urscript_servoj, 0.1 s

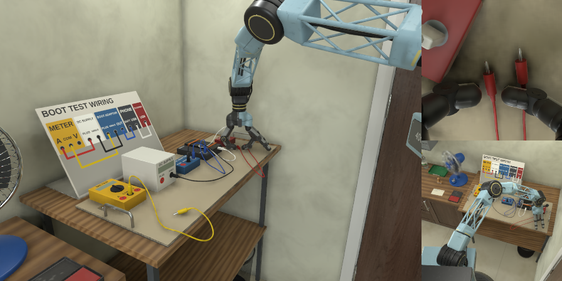R joints 22 74 -44 71 51 54 94, 633 -592 12, -3 -3 -100, -98 -22 3, 21, tips 0 -23 158, 30 125 157, 0 21 160, -30 125 156. Torso joints 596. Base. Camera 449 605 452, 24 -92 -32, -97 -26 0
servoj([0.3851, 1.2844, -0.7642, 1.2395, 0.8912, 0.9469, 1.6478])
rq_move(220)
set_thumb([0.000, -0.023, 0.158])
set_index([0.030, 0.125, 0.157])
set_middle([0.000, 0.021, 0.160])
set_ring([-0.030, 0.125, 0.156])
set_torso([0.596])
set_base([0.000, 0.000, 0.0000])

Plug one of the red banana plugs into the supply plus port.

servoj([0.3846, 1.2829, -0.7652, 1.2414, 0.8886, 0.9471, 1.6464])
rq_move(236)
set_thumb([0.000, -0.019, 0.158])
set_middle([0.000, 0.016, 0.160])
set_base([0.000, 0.000, 0.0001])
